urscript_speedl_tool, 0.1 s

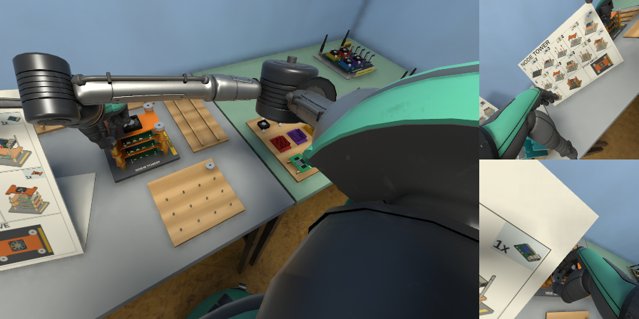R -236 365 323, -1 100 2, -20 -2 98, 13, tips 12 33 123, 24 60 124, 6 62 125, -10 41 57, -22 42 52. L -494 269 -116, 0 100 0, 29 0 -96, 96, tips 15 12 123, 21 -106 124, 4 -106 125, -13 -107 122, -28 -104 102. Base. Head -46 46. Camera 482, 7 78 62, 100 -10 0

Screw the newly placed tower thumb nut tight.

speedl(in_tool([0.000, 0.000, 0.000, 0.00, 0.00, 0.00]), a=5) # right
rq_move(255) # right
set_thumb([0.001, -0.014, 0.002]) # right
set_index([0.000, 0.000, 0.000]) # right
set_middle([0.000, 0.000, 0.000]) # right
set_ring([0.000, 0.000, 0.000]) # right
set_little([0.000, 0.000, 0.000]) # right
speedl(in_tool([0.000, 0.000, 0.000, 0.00, 0.00, 0.00]), a=5) # left
rq_move(0) # left
set_thumb([0.000, 0.000, 0.000]) # left
set_index([0.000, 0.000, 0.000]) # left
set_middle([0.000, 0.000, 0.000]) # left
set_ring([0.000, 0.000, 0.000]) # left
set_little([0.000, 0.000, 0.000]) # left
set_base([0.000, 0.000, 0.00])
set_head([0.00, 0.00])
